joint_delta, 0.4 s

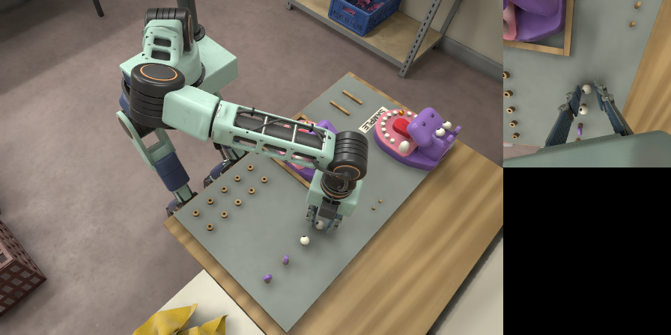R joints 44 68 77 82 -66 81 -81, 603 -45 48, 0 0 -100, 91 41 0, 32. Torso joints 310. Base. Camera 741 -418 865, -38 38 -85, 70 71 0

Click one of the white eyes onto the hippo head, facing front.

R501501499501499499496479 B500500500
